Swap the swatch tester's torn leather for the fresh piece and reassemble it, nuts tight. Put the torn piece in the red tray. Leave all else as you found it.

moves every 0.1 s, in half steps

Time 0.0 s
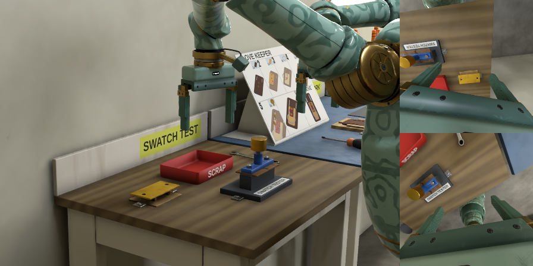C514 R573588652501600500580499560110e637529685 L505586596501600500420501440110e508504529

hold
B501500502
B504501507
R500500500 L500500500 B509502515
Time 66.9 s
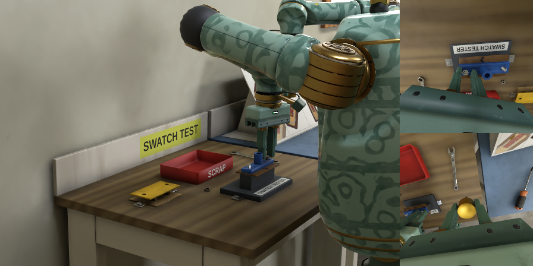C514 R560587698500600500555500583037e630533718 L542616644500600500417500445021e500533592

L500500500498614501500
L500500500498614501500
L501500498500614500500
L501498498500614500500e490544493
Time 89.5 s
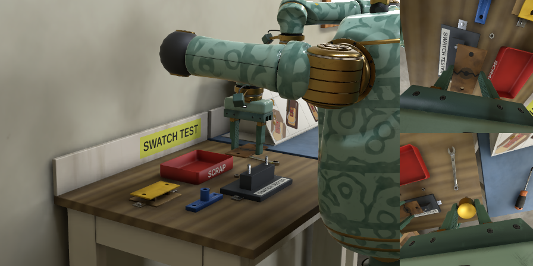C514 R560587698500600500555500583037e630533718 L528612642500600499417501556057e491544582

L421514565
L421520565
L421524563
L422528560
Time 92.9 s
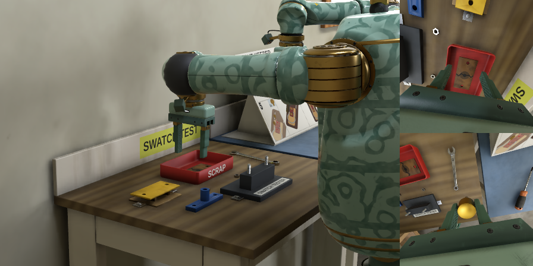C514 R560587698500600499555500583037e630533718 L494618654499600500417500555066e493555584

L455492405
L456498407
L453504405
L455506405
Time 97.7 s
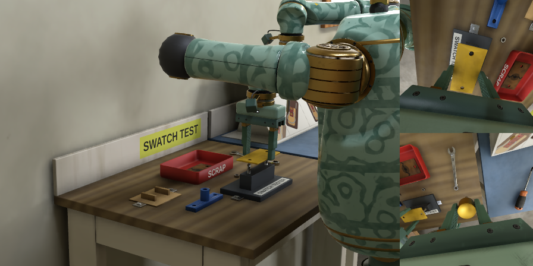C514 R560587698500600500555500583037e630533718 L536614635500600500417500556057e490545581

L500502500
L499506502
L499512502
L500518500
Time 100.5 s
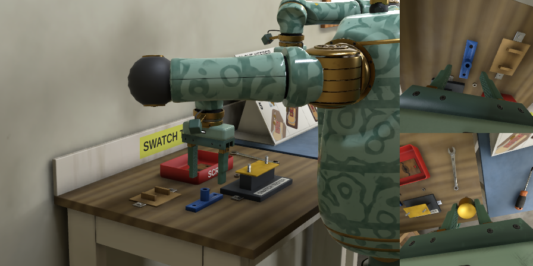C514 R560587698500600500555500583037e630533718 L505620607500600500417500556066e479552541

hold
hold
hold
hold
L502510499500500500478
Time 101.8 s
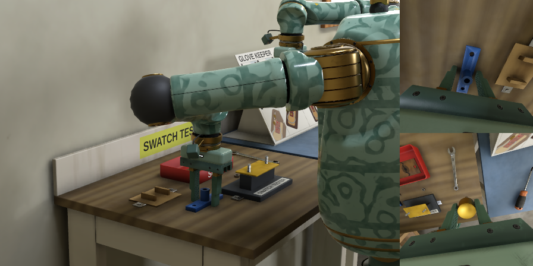C514 R560587698500600500555500583037e630533718 L504633607500600500417500556044e480560541

hold
L501500498500500500460
L501500498498500501460
L502498499500500500471
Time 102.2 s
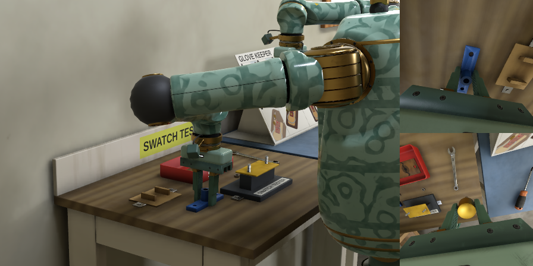C514 R560587698500600500555500583037e630533718 L505633607500600499417500556027e480560541

hold
hold
hold
L500486500
L500470500
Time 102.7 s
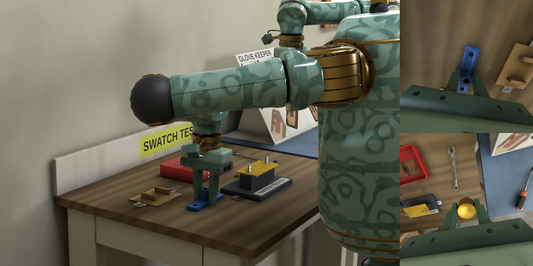C514 R560587698500600500555500583037e630533718 L505632607500600500417500556028e480559541

L506446505
L516428512
L533424528
L550428542
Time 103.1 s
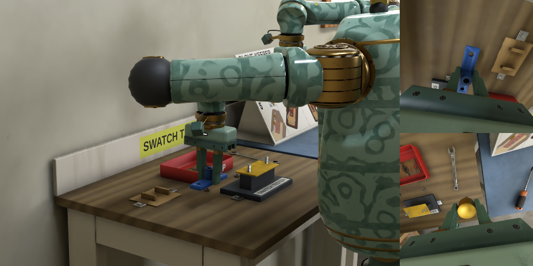C514 R560587698500600500555500583037e630533718 L508619609500600500417500556028e479551544

L562444555
L570460561
L576478565
L576488565
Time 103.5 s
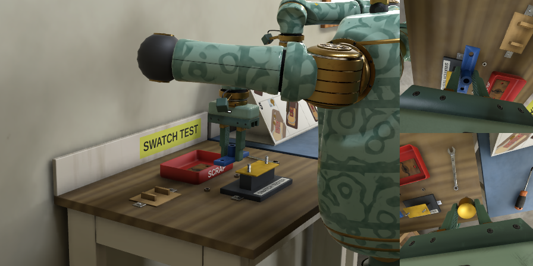C514 R560587698500600500555500583037e630533718 L522610622500600499417500556028e482543562

L572498562
L566506556e533510576
L550512542
L528512525
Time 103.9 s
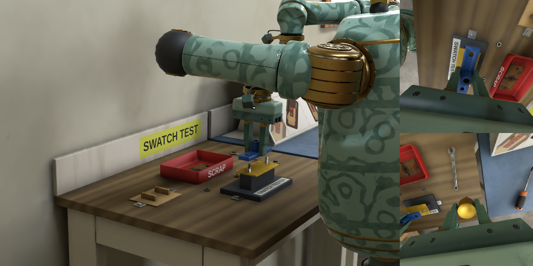C514 R560587698500600500555500583037e630533718 L535611633500600499417500556028e489544579

L512506511
hold
hold
L499500498
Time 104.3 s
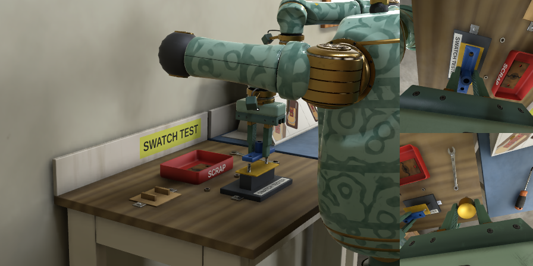C514 R560587698500600500555500583037e630533718 L536612635500600500417500556028e490544581

hold
L500504500
L501510502
L501518502
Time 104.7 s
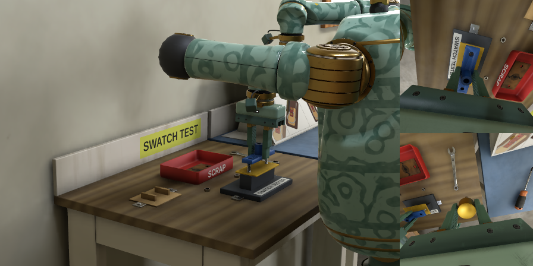C514 R560587698500600500555500583037e630533718 L536614635500600499417500556028e490545581

L500524500
L501526498
L501526498
L502516499
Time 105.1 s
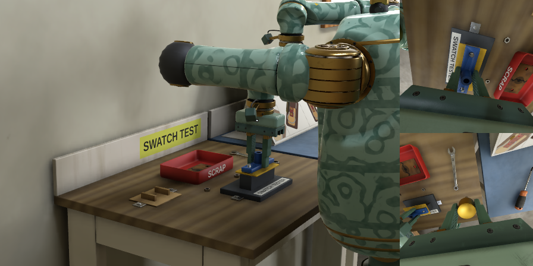C514 R560587698500600500555500583037e630533718 L536620635500600500417500556028e490549581

hold
hold
L501500498500500500513
hold
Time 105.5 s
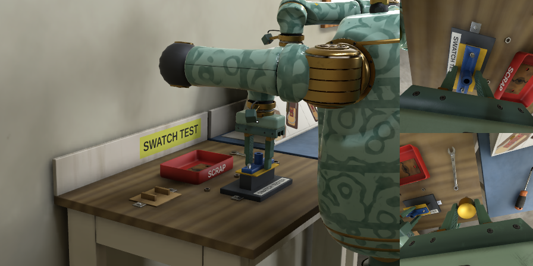C514 R560587698500600500555500583037e630533718 L536620635500600500417500556041e490550581

L500500500
L500500500
L500496500
L500484500
L500466500500502500500
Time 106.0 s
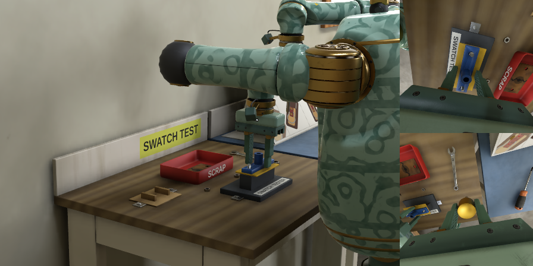C514 R560587698500600500555500583037e630533718 L536618635500600500417500556041e490549581

L498442507500514500500
L492428517500526500500
L480450539500538500500
L470486561500546500500
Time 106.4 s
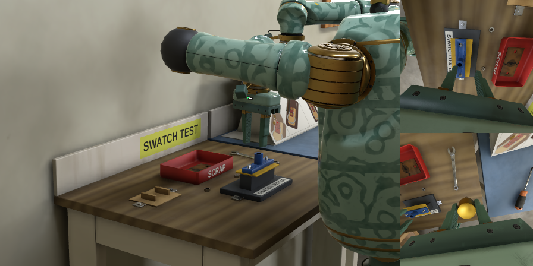C514 R561587698500600500555500583037e630533718 L533607641500600500431500572041e491542582

L465530571498554501500
L465562571500558500500
L469580559500558500500
L474582545501554502500
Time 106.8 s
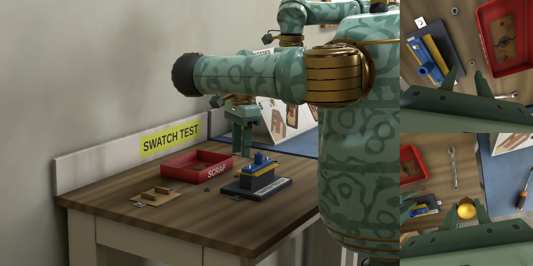C514 R560587698500600500555500583037e630533718 L526619655501600498466502594041e496556589

L485564527502538501500
L493542512502524501500
L497522505502512501500
hold
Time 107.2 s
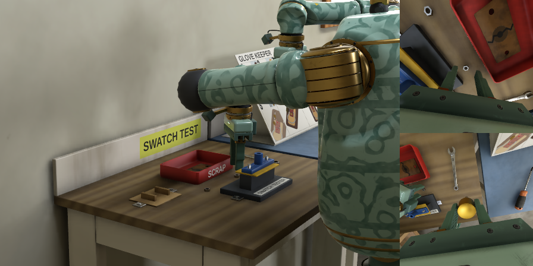C514 R560587698500600500555500583037e630533718 L525627658500600499481501598041e499564591

hold
hold
L501500498500514500484
L501504498500532500500
L503506497500558500500
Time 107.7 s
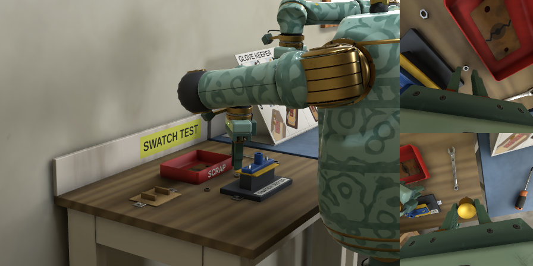C514 R560587698500600500555500583037e630533718 L525628658500600500491500600025e499565591

L503510497500580500500
L503510497498594501500
L503512497498596501500
L503510497500586500500
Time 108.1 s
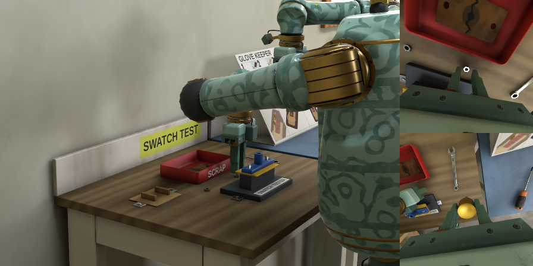C514 R560587698500600500555500583037e630533718 L526630658500600499552501585025e501570590

L501510498500566500500
L499514498500540500500
L501520498500516500500
hold
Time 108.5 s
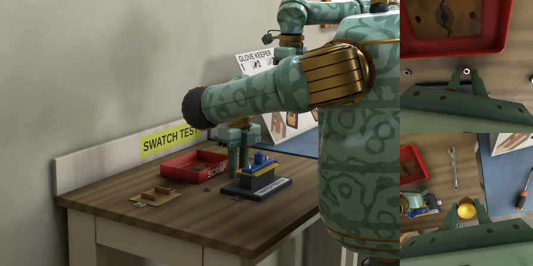C514 R560587698500600500555500583037e630533718 L526633658500600499577501564025e502574589

L500504500
hold
hold
L500500500500500500476
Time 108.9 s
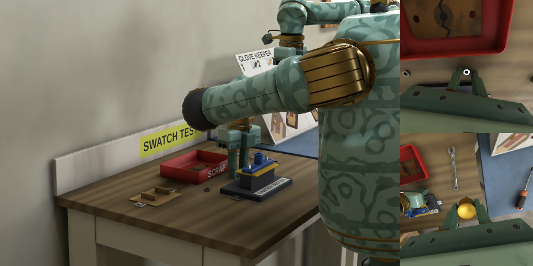C514 R560587698500600500555500583037e630533718 L526633657500600499577500564024e502574589

hold
hold
hold
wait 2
L502486499500496500500
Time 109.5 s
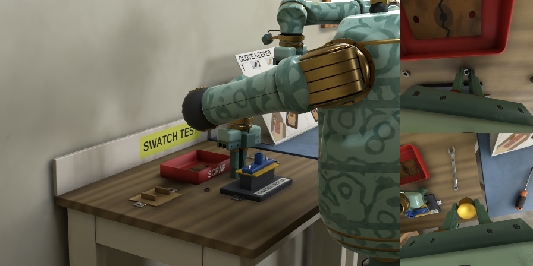C514 R560587698500600500555500583037e630533718 L526633658500600499577501564012e502574589

L501472498500488500500
L503460497500460500500
L507458494500430500500
L508462493500410500500
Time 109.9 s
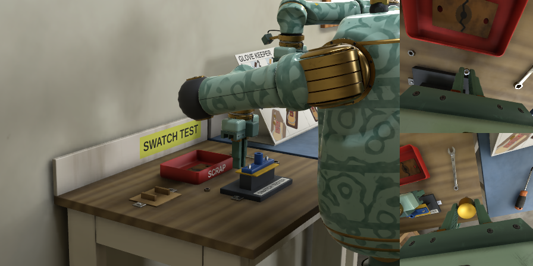C514 R560587698500600500555500583037e630533718 L527626657500600499549501587012e500568590

L510468493500398500500e490464501
L512472492500396500500
L514472490500396500500
L514472490501394502500
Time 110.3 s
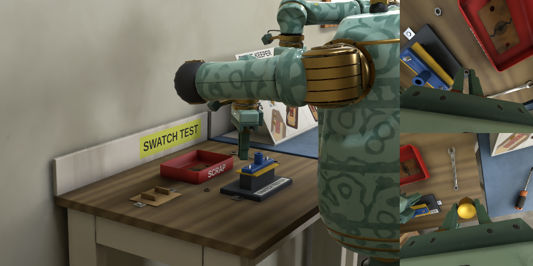C514 R560587698500600500555500583037e630533718 L529620655500600499476500597012e498560590

L514474490500394500500
L517476489502396499500
L517478487502396499500
L517478487500394500500
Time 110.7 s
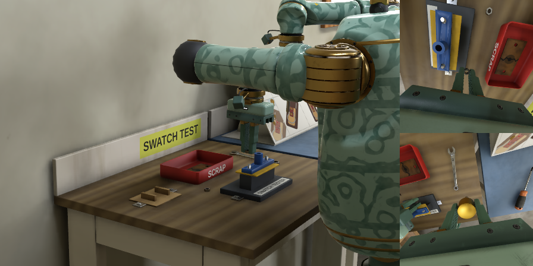C514 R560587698500600500555500583037e630533718 L532615653499600500416500553012e497549590

L519478486499394498500
L519478486500396500500
L520480484502396499500
L520482484502394499500
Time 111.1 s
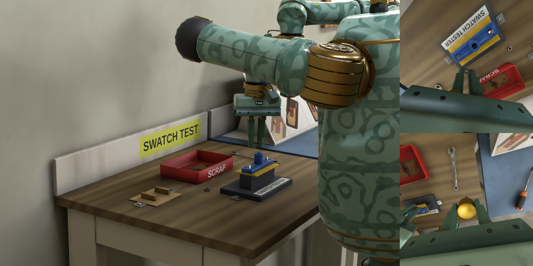C514 R560587698500600500555500583037e630533718 L536611650500600500402500480012e498538591

L522484483500396500500
L526484482499402498500
L528486481501414498500
L524496483500442500500
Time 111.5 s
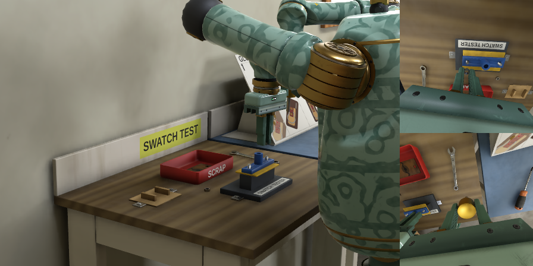C514 R560587698500600500555500583037e630533718 L541608646500600500435500424012e501527591

L516506485500470500500
L510508491
hold
hold
L500498500500500500500
